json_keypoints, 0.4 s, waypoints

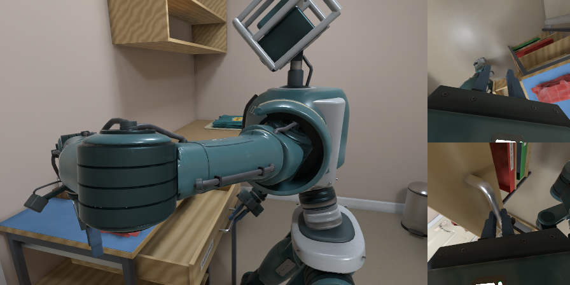R 238 -214 714, 63 47 -62, -70 -1 -72, 12. L 412 327 954, 0 -1 -100, 77 -64 0, 34. Base. Camera 32 704 1303, 28 -92 -27, -96 -29 -2
{"right": {"points": [162.2, -270.9, 788.1, 248.9, -214.2, 725.6, 226.8, -214.3, 702.8]}, "left": {"points": [412.0, 327.8, 1074.0, 432.8, 309.6, 954.1, 391.0, 344.0, 953.9]}, "base": [0.0, 0.0, 0.000]}

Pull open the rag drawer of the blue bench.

{"right": {"points": [146.3, -270.1, 789.4, 227.8, -213.1, 721.5, 213.5, -213.4, 707.2]}, "left": {"points": [411.1, 328.0, 1074.3, 432.1, 309.9, 954.5, 390.3, 344.3, 954.2]}, "base": [0.2, 0.0, 0.000]}
